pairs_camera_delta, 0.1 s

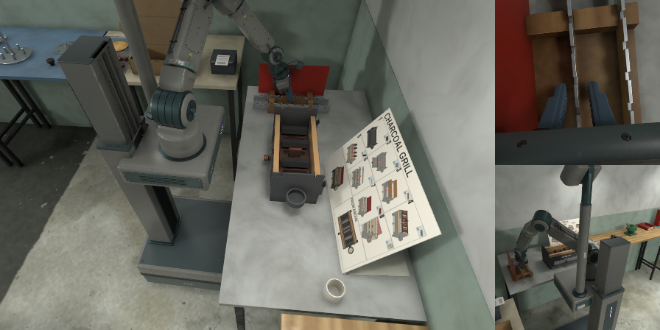R 193 -299 1306, 43 58 69, -9 79 -61, 24. Base. Camera 857, 0 -64 -77

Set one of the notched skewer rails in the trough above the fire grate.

position x=+0 y=+3 z=+4 rotation rx=+0.2 ry=+0.0 rz=-0.1 | base forward=+0 left=+0 turn_left=+0.0
